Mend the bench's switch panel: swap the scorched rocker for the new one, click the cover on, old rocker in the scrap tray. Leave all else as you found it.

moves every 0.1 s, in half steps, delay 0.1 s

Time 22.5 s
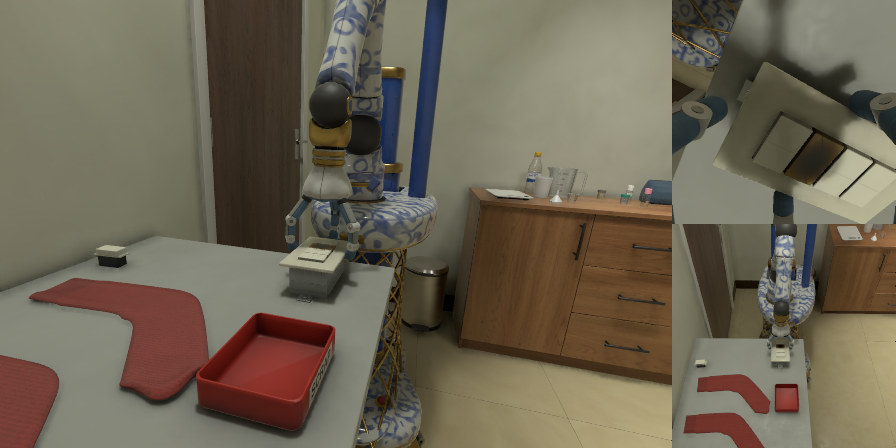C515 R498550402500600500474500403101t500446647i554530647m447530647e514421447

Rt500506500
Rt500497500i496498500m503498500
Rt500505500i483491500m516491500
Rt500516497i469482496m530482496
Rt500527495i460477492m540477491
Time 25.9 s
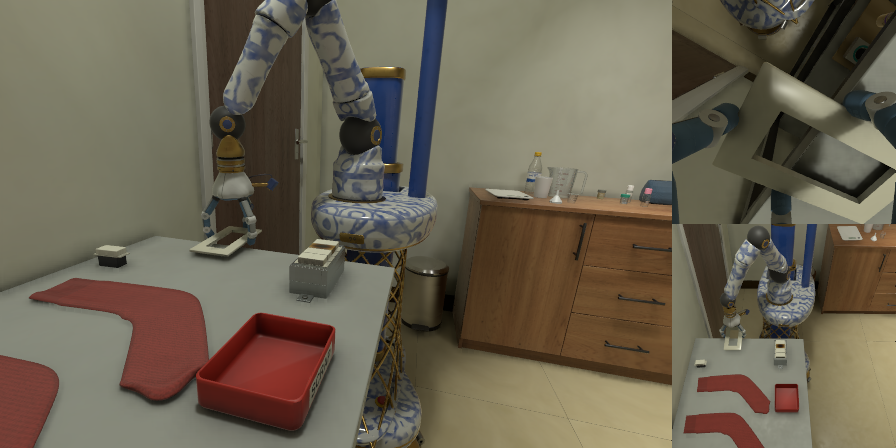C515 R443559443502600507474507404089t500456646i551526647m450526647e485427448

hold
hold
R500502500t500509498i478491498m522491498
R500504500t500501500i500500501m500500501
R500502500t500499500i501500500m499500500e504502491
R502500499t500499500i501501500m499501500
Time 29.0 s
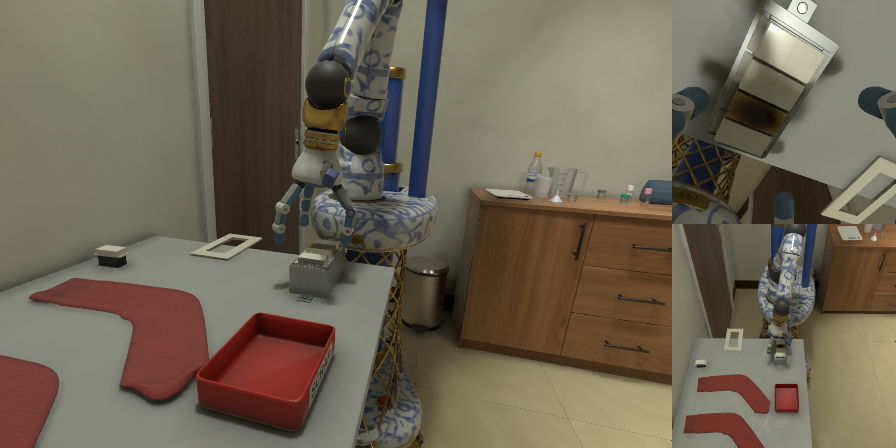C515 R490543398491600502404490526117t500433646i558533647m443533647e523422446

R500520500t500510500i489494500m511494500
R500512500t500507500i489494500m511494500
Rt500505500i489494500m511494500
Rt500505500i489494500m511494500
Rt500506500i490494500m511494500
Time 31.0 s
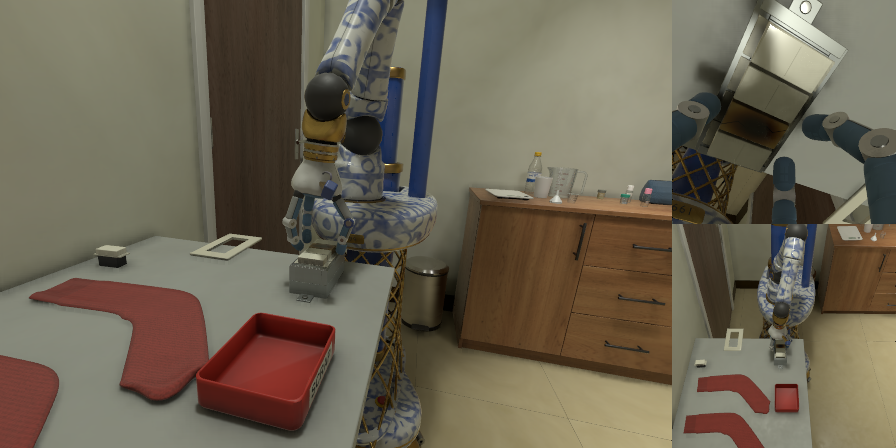C515 R490547398491600502404490526055t500441646i520512647m480512646e524423442

Ri496498500m504497500
Ri496497500m504497500
Ri496497500m504498500
Ri495497500m504498500
Ri495498500m504498500
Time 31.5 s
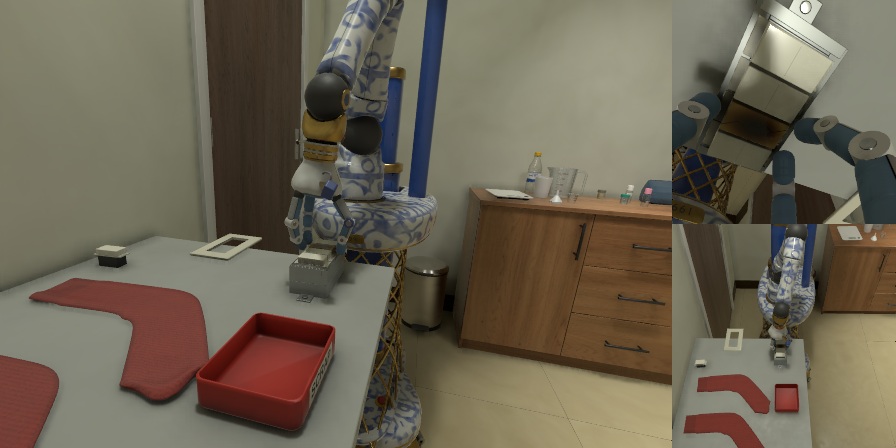C515 R490547398491600502404490526046t500441646i515508647m485509647e524423442

Ri495498500m504498500
Ri495497500m504497500
Ri495497500m505497500
Ri495497500m505497500
Ri495497499m505497499
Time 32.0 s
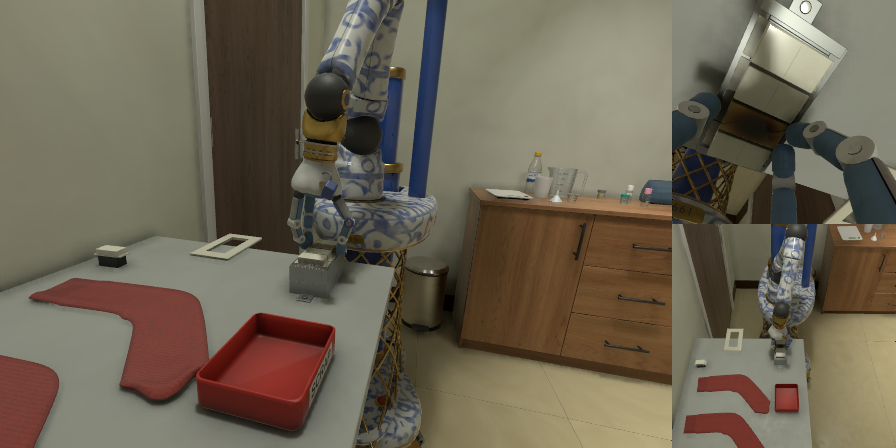C515 R490547398491600502404490526037t500441646i508505647m491505647e524423442

Rm505497499
Rt500511500i491494494m509495495
Rt500527498i476486481m524486482
Rt500541491i463479462m536480463
Rt500545485i459477450m540478451
Ri460477451m539478452
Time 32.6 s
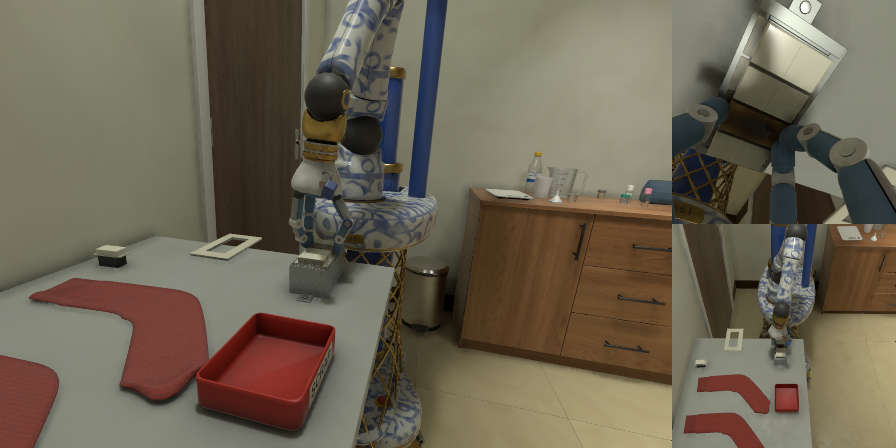C515 R490547398491600502404490526026t500448647i505502646m495502646e524423442

Rt500545484i458476450m541477451
Rt500544485
hold
hold
R499492502
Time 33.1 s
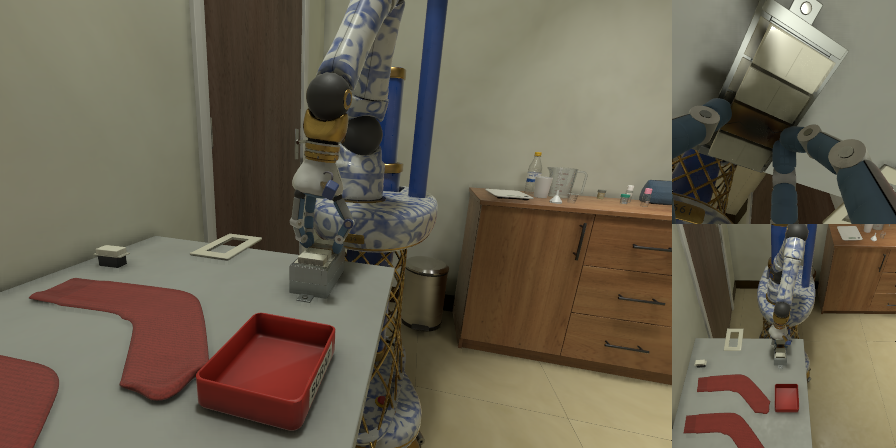C515 R491547397490599502404490526025t500450646i504503646m495503646e524423442

R499486502
R498478501
R498472501
R498462501i459475448
R499458496
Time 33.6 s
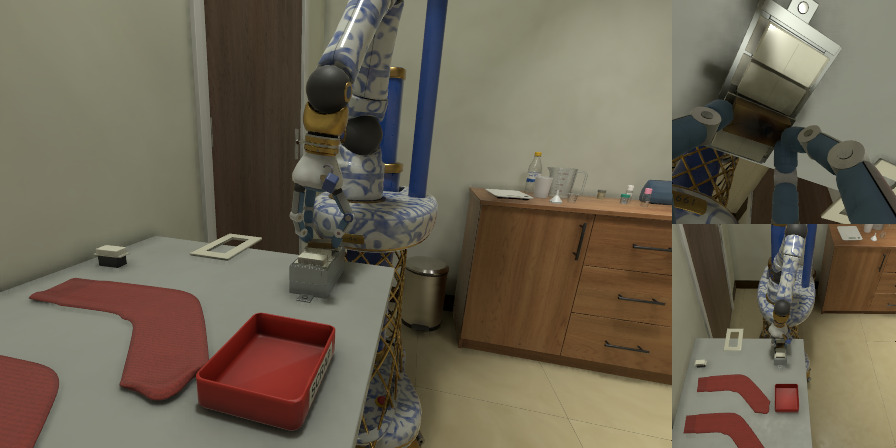C515 R490543398490599503404490526024t500451646i504504647m495504647e524422445

R496458470
R492462442
R487476412500498500500
R486492394
R484500386500498500500
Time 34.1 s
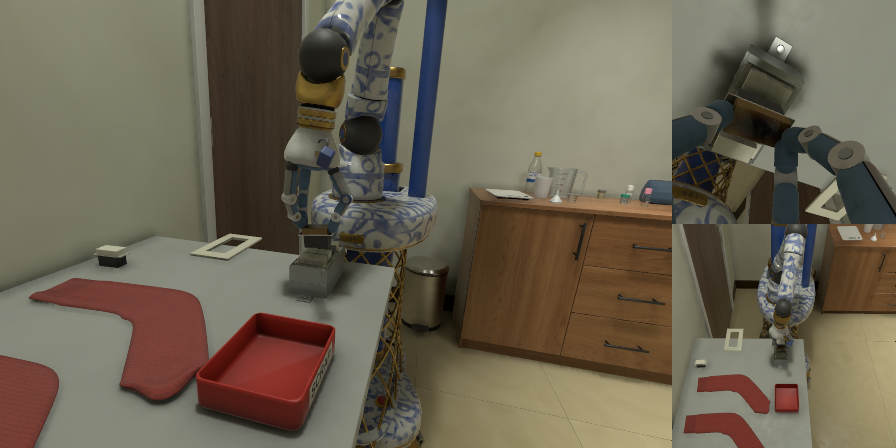C515 R488534384491600503404490525025t500452646i504504647m495505647e524423443

R483502384500498500500
R484502386
R482502387498498501500
R483500384498496501500
R484502386
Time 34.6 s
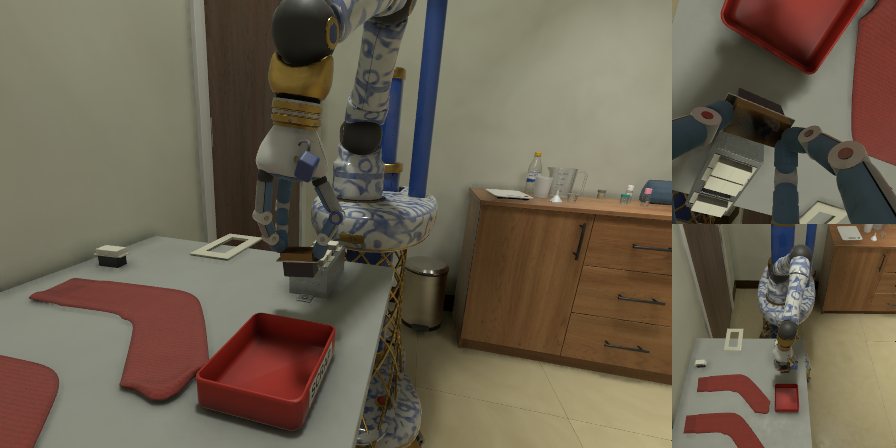C515 R484534357490599504403490524025t500452646i504504647m495505647e523438421

R485514392
R485528404496498499500
R490542436
R494548471498498501500
R497532490
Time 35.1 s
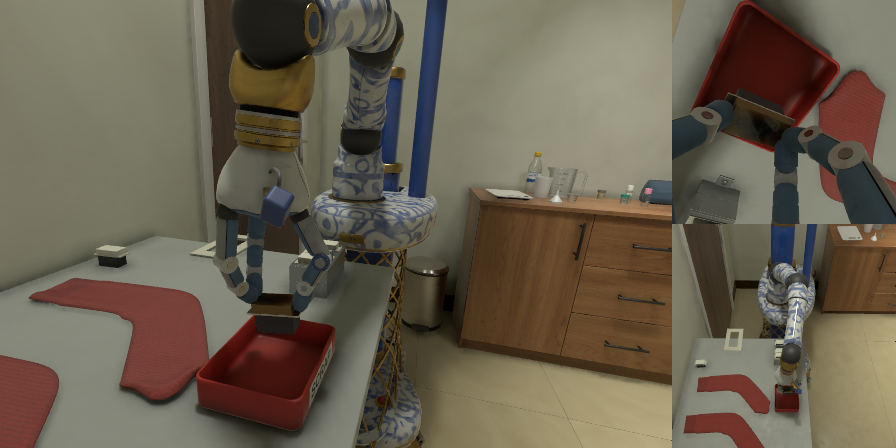C515 R480540331491600503403490522025t500452646i504504647m495505647e515460404

hold
R500500500
hold
R500504500
R498522501
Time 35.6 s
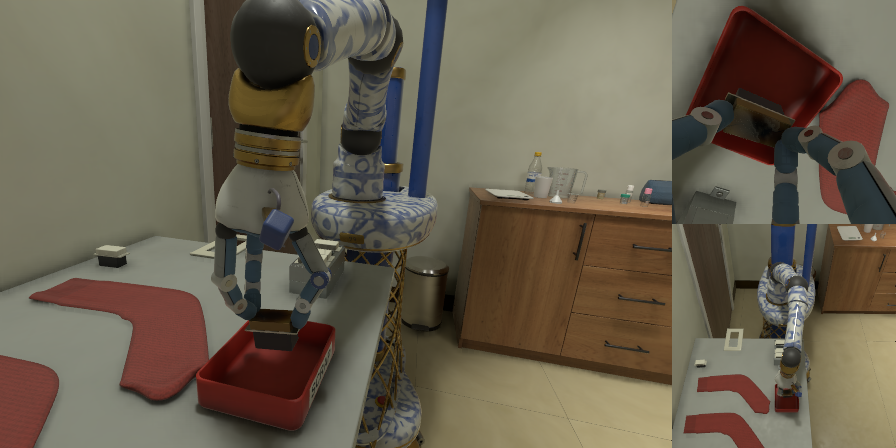C515 R480543330490599502403490521025t500452646i504504647m495505647e515462403

R499540502
R498542501
R498534501
R498518501
hold
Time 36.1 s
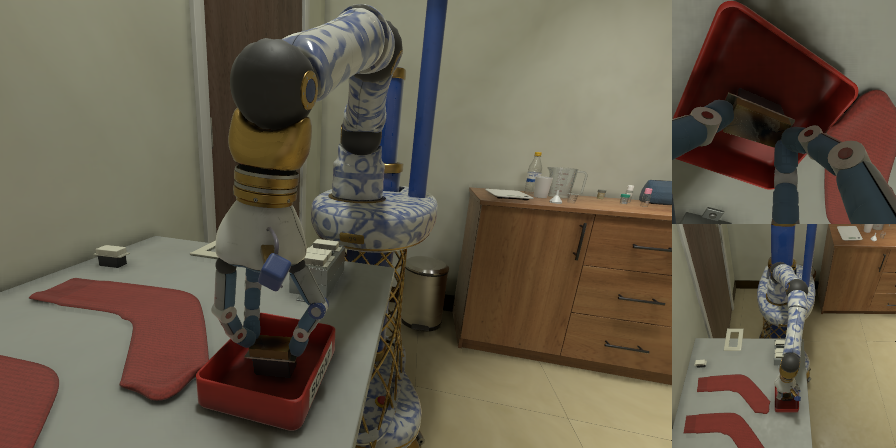C515 R480552331490599503403490521025t500452646i504505647m495505647e515466401

R500502500m541475449
hold
Rt500541486i460474449m540475451
Rt500532492i472482471m527482472
R500500500t500513499i502499494m497500495
R500498500t500499501i536519500m465519500
R500496500t500497501i539519500m462519500
R500488500t500495501i541519500m460519500
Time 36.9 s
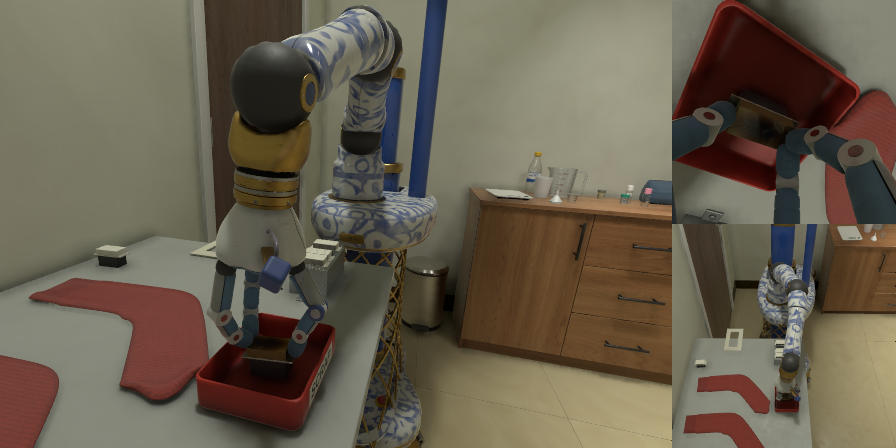C515 R480552331490599503403490521032t500454646i509509645m490509645e515466401

R497480503i520510499m481509499
R485470513t500499500i507503500m494503500
R468464526499500498500i500500501
R446474545m502499501
R428490562499500498500e480460525
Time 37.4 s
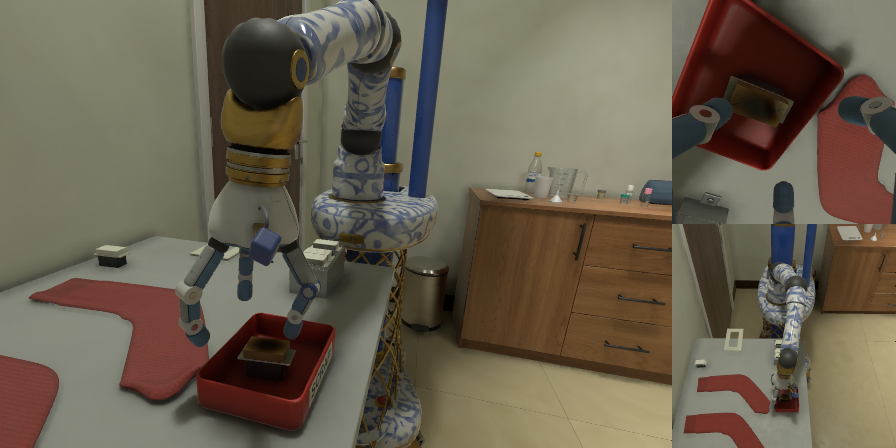C515 R477546333491600502403490521087t500449647i545526647m455526646e513461404

R418498569499500498500i499500500m501500500
R418498569501498498500
R416498570501498498500
R417500572
R419500571499500498500
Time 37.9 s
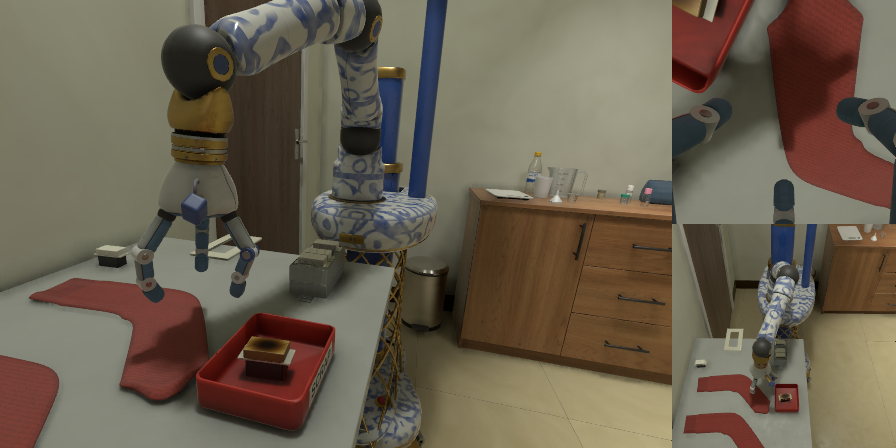C515 R456545351493600502402493520085t500449647i544526647m456525647e505452410

R418500569499500496500
R418498569
R418500569501500498500
R420500569
R418500569499498498500
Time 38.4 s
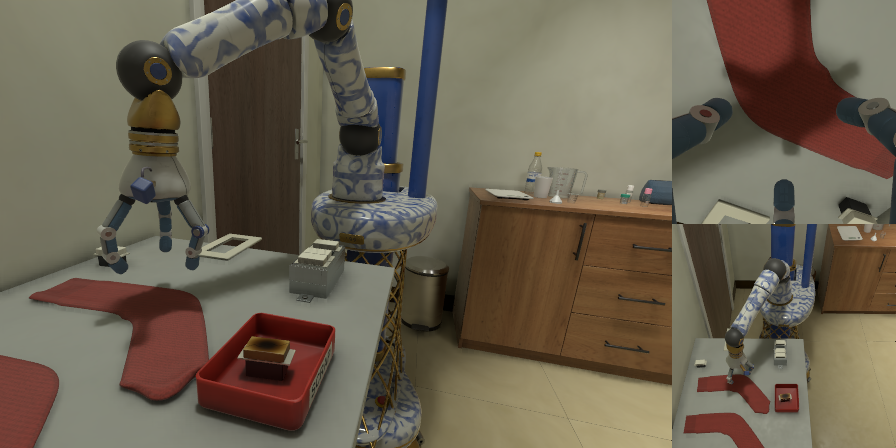C515 R437545367495600501402495520085t500449647i544526647m456525647e493447417

R418498569499498498500
R416498570499500498500
R418500569501500498500
R418500569499500498500
R421502566499500498500
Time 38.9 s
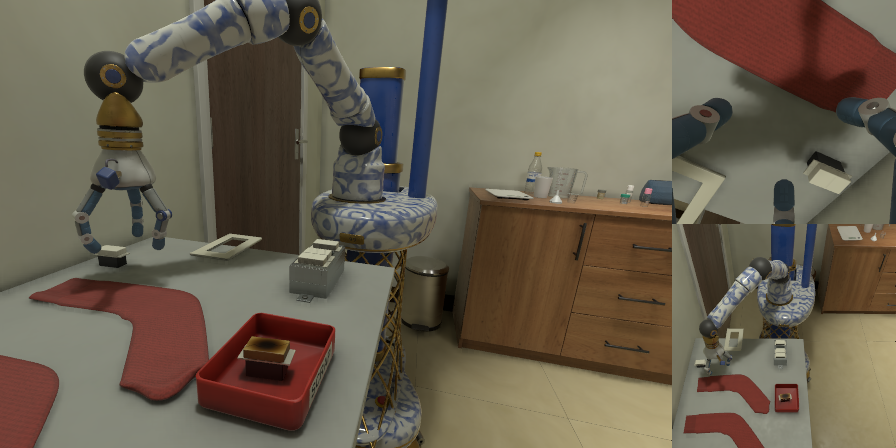C515 R413545388498600501402498519085t500449647i544526647m456525647e479448424

R425504563499500498500
R443512548499498498500
R465520531
R485516513500500500500
hold
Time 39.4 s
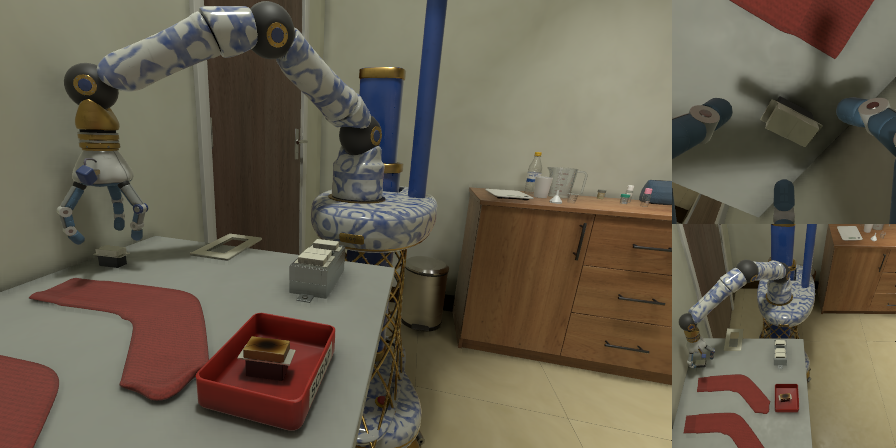C515 R397547401500600500402500518085t500449647i544526647m456525647e466453429

R500500500
hold
R502502499t500503500i498499500m502499500
R504514499t500508500i493496500m507496500
R506528498500498500500t500512500i490494500m510494500
R504530499t500512500i490494500m510494500
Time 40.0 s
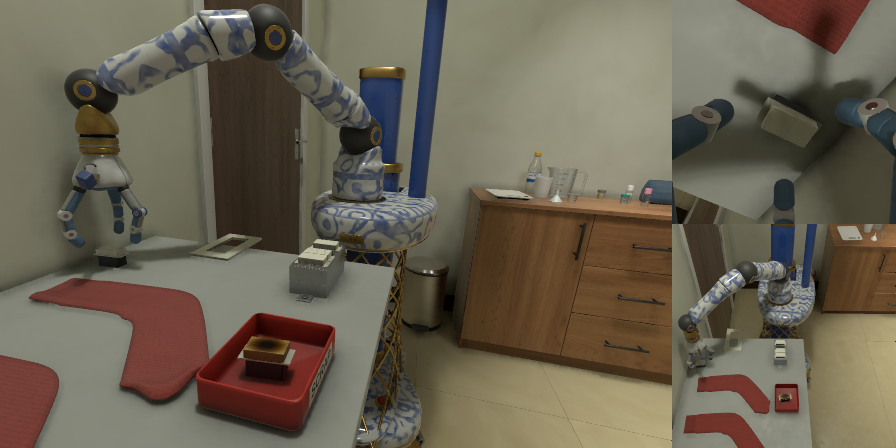C515 R396549402500600500402500519081t500452647i543525647m458524647e466454429

R502524499t500512500i489494500m510494500
R502514499t500507500
Rt500506499i492495498m508495498
Rt500502500i498499500m502499500
Rt500503499i497498499m503498499
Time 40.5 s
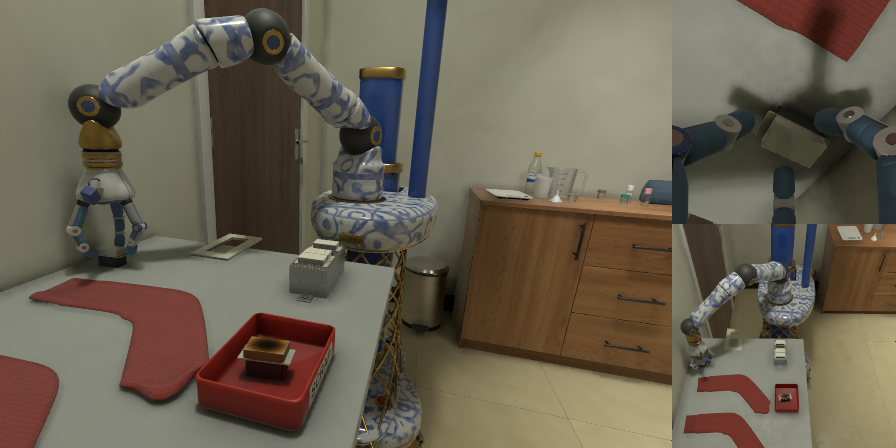C515 R397555402500600500402500518050t500467647i529517647m471517647e465456428

Rt500509498i489494497m510494497
Rt500504500i496498500m503498500
Rt500507501i494496501m506497501
Rt500509501i493496502m507496502
Rt500511501i491495501m509495501
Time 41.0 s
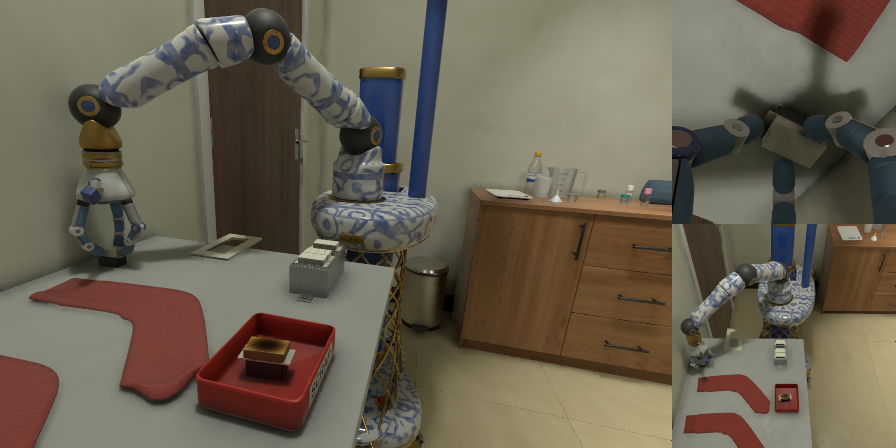C515 R397555402500600500402500518035t500474646i522513646m477513646e465456428

Rt500504499i495497498m504497498
Rt500509495i487492492m513493492
Rt500516490i477487485m522487485
Rt500519489i475486483m525487484
Ri476487484
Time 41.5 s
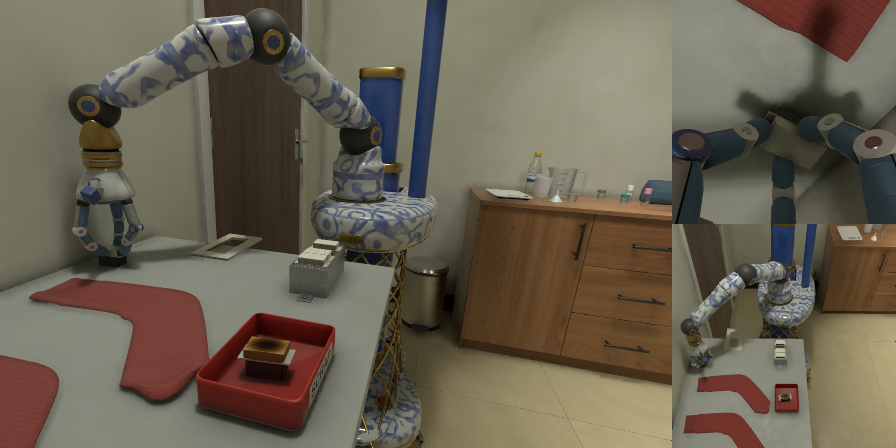C515 R397555402500600500402500518023t500481646i518509646m482510646e465456428

Rt500517491i476487485
hold
hold
R500478500
R500454500
R508426500500502500500
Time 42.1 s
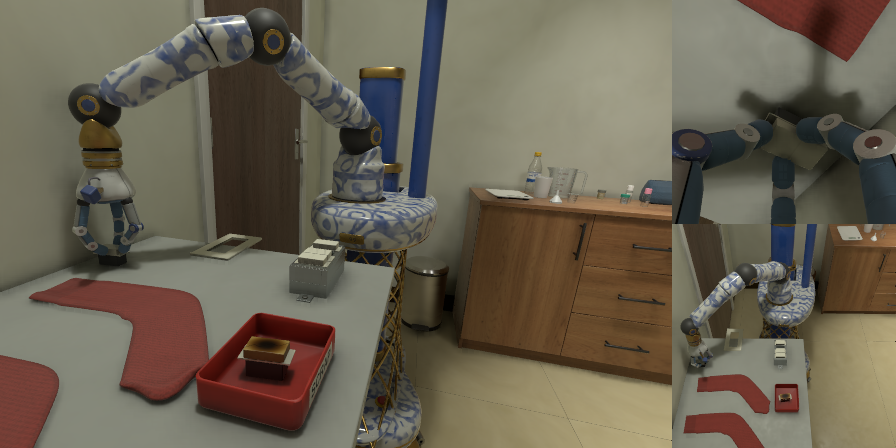C515 R397553402500600500402500518022t500482645i517509645m482510645e465455429

R520414498
R555428497
R588456495500502500500
R608480494
R615494494501504498500e579446506
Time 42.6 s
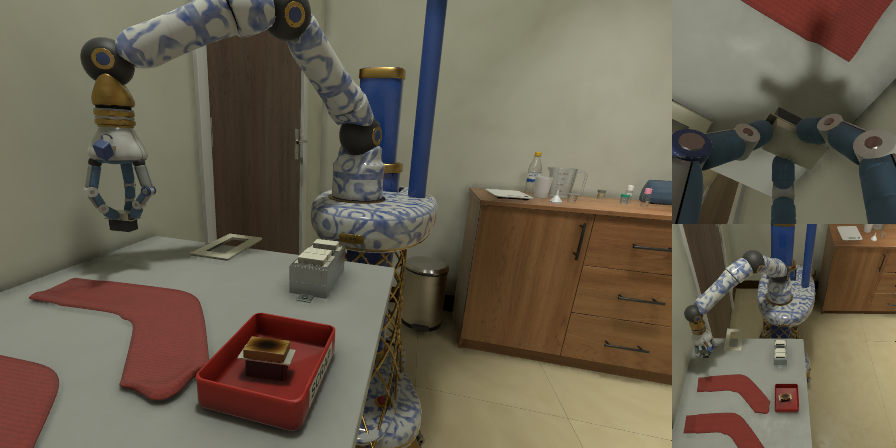C515 R408536401500600499402500519022t500482645i517509645m482510645e477442432

R615500494
R615500494
R615500494501502498500i476488485
R615498494
R614500492500502500500
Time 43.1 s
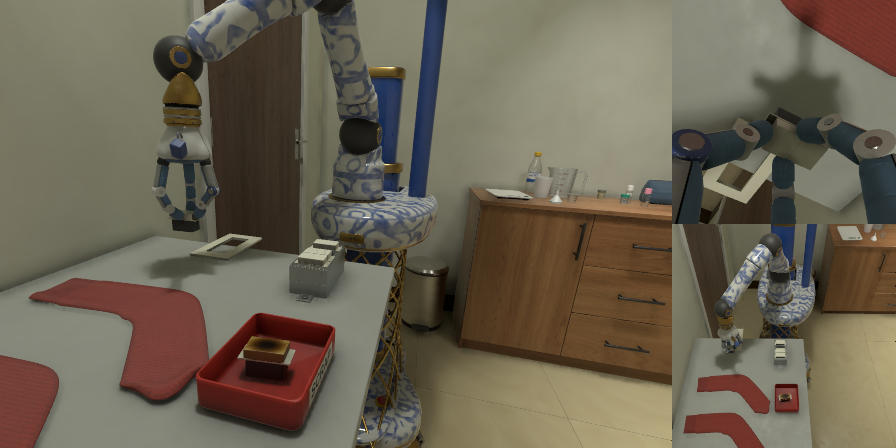C515 R438535399500600500402500521022t500482645i517509645m482510645e496429436

R615500494500504500500
R615498494
R614498492501502498500
R612500493
R613500494499502498500
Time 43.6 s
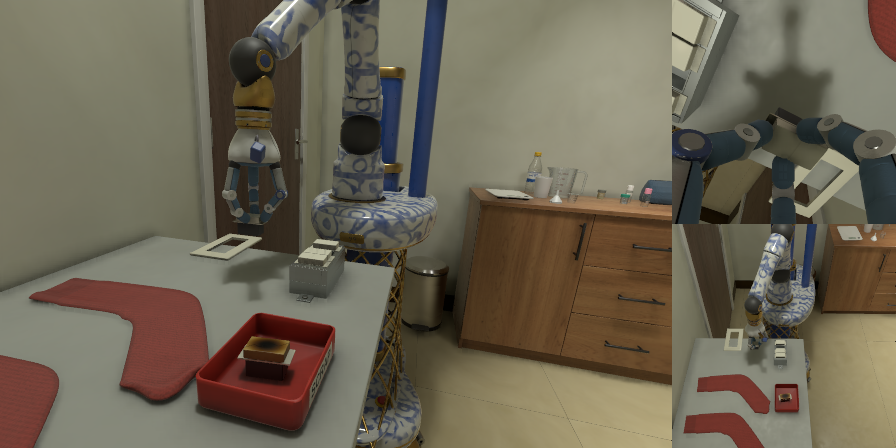C515 R468535397500600500403500523022t500482645i517510645m482510645e510422445

R612498493499504498500i476488485m525489485
R605500495
R577512494
R549520498
R523516500
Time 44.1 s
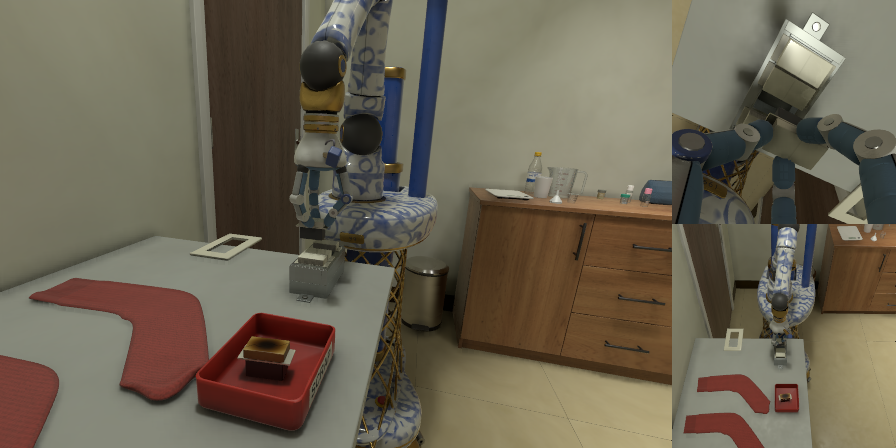C515 R495536396500600500403500525022t500482645i517510645m482510645e518419452

R506506500
hold
hold
R500510500499502498500
R500520500
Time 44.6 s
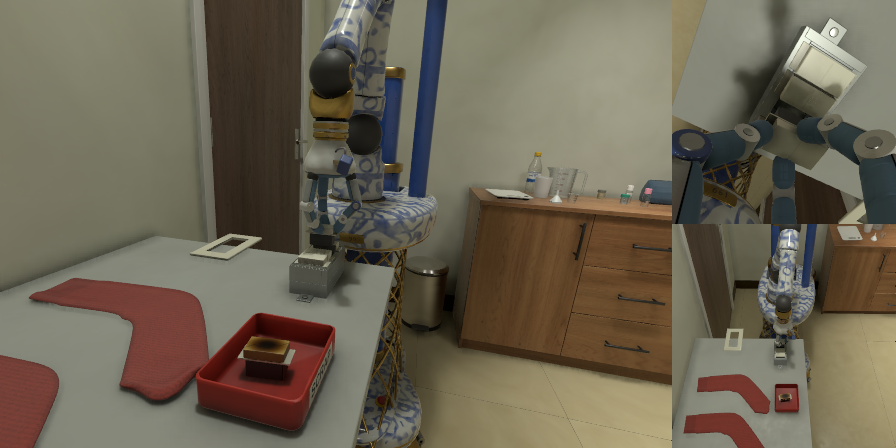C515 R498538396501600500403501525022t500482645i517510645m482510645e519419451

R500526500i475489485
R500526500
R500526500
R500524500500502500500
R501516502
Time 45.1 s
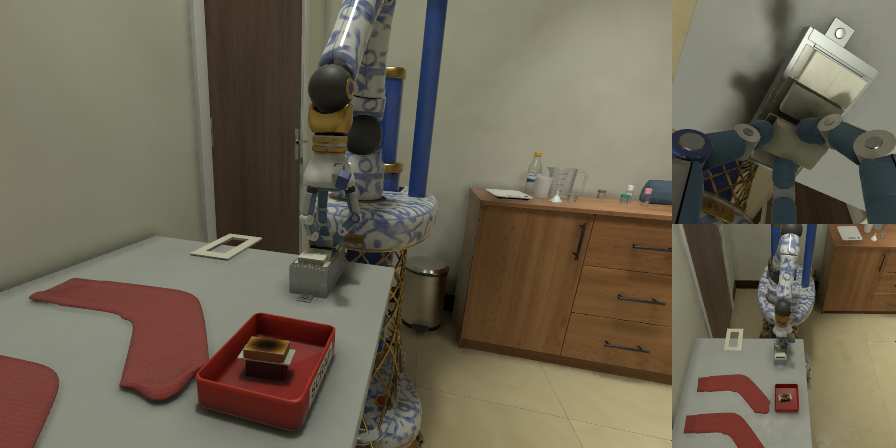C515 R498545395501600499403501526022t500482645i517510645m482510645e519421445

hold
R501504502
R500498500
R501498502500500500500
hold
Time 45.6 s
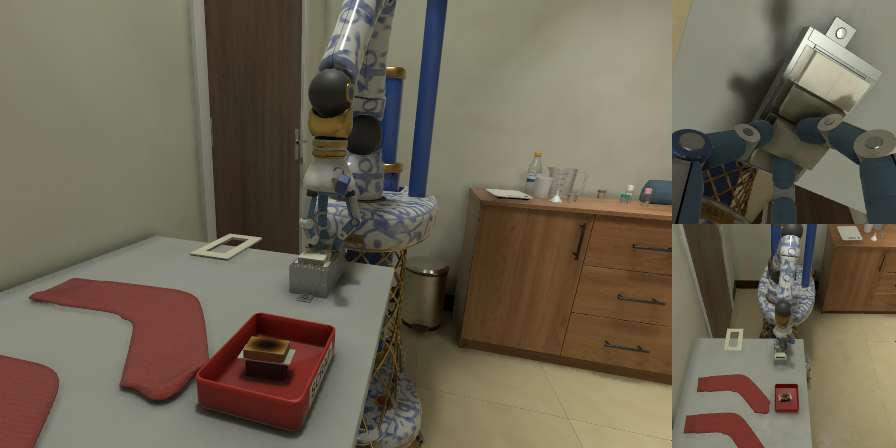C515 R498546395501600499404501527022t500482645i517510645m482510645e519422445

hold
R500500500t500508496i486494494m513494494
Rt500499500i499500500m501500500
Ri501500500m499500500
R500498500t500499500i501501500m499501500
R500494500t500499500i501501500m499501500
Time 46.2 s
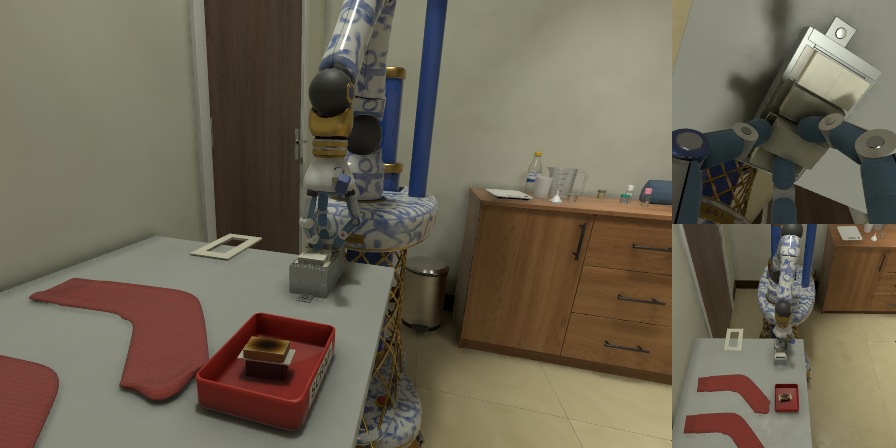C515 R498546395501600499404501527026t500480645i519510646m481511646e519422445

R500488500t500498500i501501500m498501500
R500478500t500492500i506503500m494504500
R500474500t500492501i506504500
R500482500t500493501m496502501
Rm498501501
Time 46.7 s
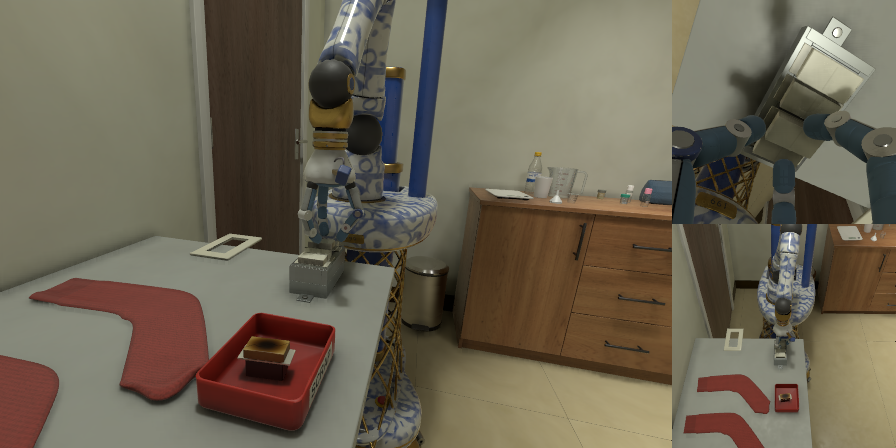C515 R498542396501600499404501527037t500474646i523513646m476514646e519420448

R500498500
Rt500499500
Rt500502500i499499500m503499500
R498500501t500508500i494496500m508496500
R496500501t500511501i491495501m511494500
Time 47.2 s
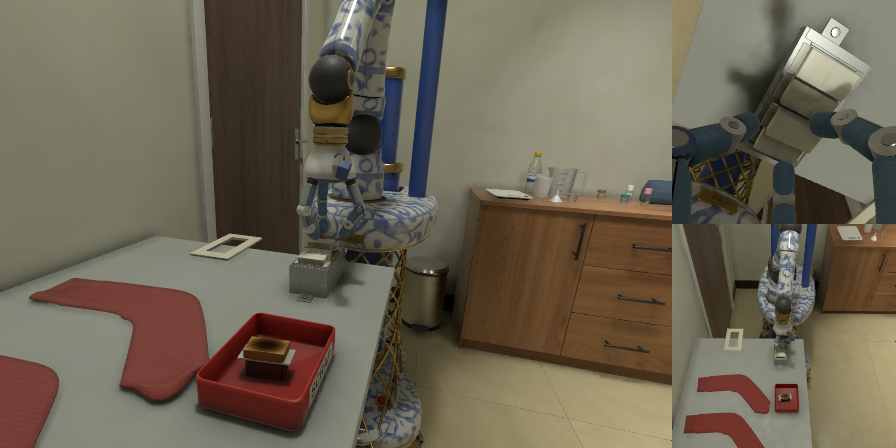C515 R498541396501600499404501527043t500471646i526515646m474515647e519420449

R494500502t500511501i491495501m511494500
R494500502501498502500t500510500i490494500m509494500
R494502502i495497500m505497500
R494502502i494497499m504498499
R492500502t500504499i495497498m505497498
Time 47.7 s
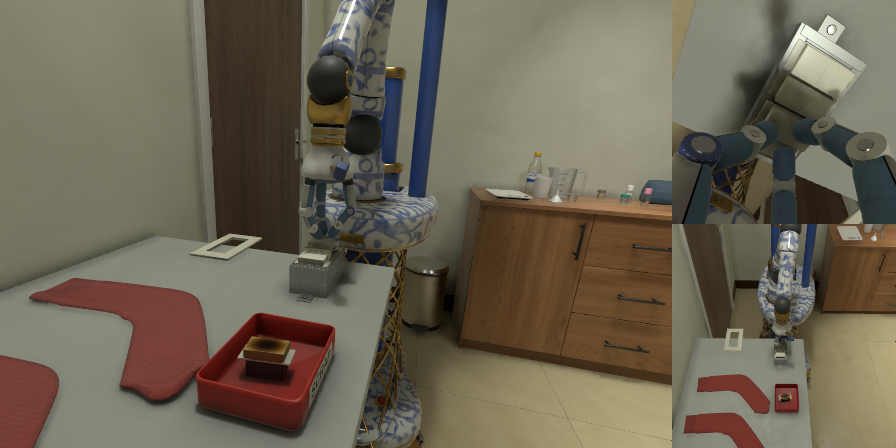C515 R497541396500600499403500526013t500487647i514508647m488507647e519420449

Rt500509496i489493494m512493494
R496500501t500500501i499499500m500499500
R496502501t500497501m497501502
R496506501
R498512501m498502501
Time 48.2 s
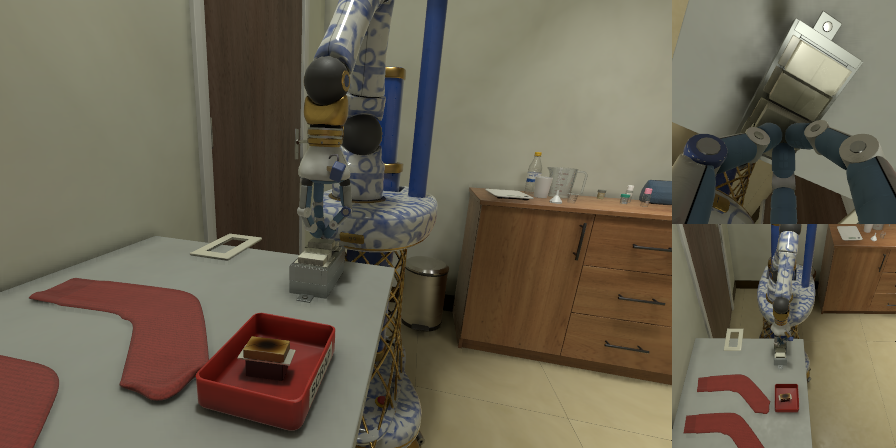C515 R496541396500600499403500526006t500488647i510505646m491505646e519420449

R500516500
R500516500
R500516500
R500520500502498499500
R500524500
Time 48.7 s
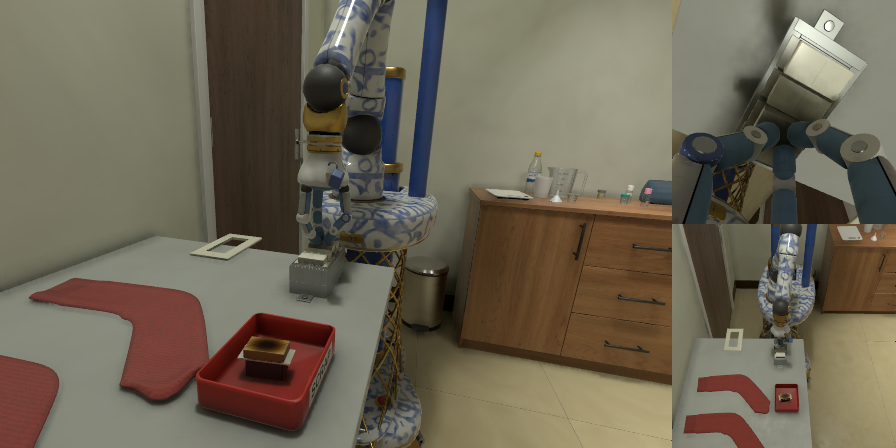C515 R496544396500600499403501526008t500488646i511506646m490506646e519421446

R500526500i500501501m499500501
R500518500t500500501
Rt500503499i496498498m504497498
Rt500508496i490494494m510494494
Rt500512494i484491490m516490490
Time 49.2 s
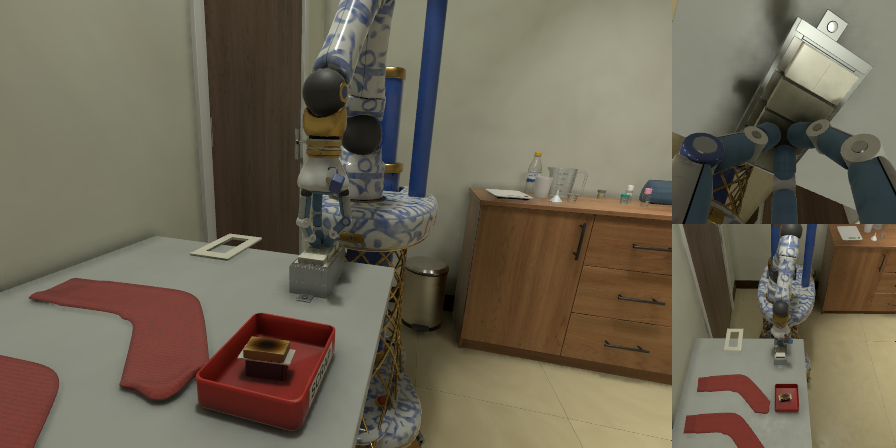C515 R496546396501600500403501525006t500489645i509506645m491506645e518422444

R495512504t500509495i488493492m512493492
R486492510501500502500t500493503i503503501m497503501
R476474519501494502500t500464507i531519507m469519507
R456472542501470502500t500450505i550530504m450530504
R434486567501448502500t500451500i547528501m452528501
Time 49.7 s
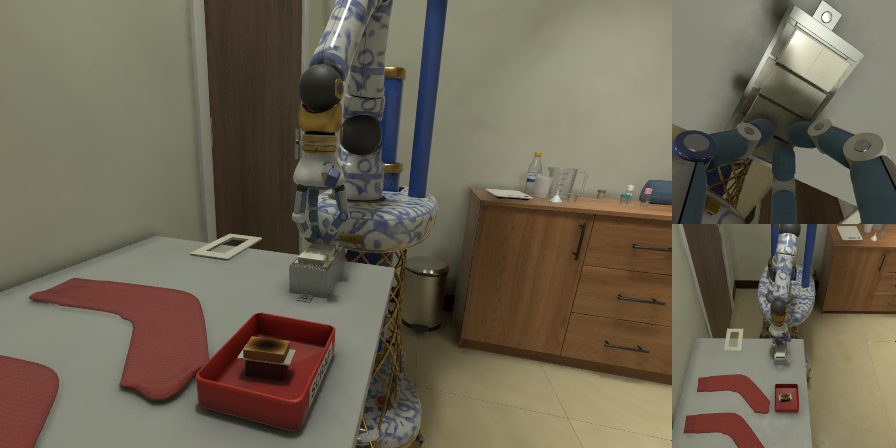C515 R493543399500600500402501521031t500473649i519511648m481511648e518421447

R420496577500436500500t500470496
R419498580500434500500t500486497
R417500580502432501500
R417500580502432501500
R417500580502432501500i501500500
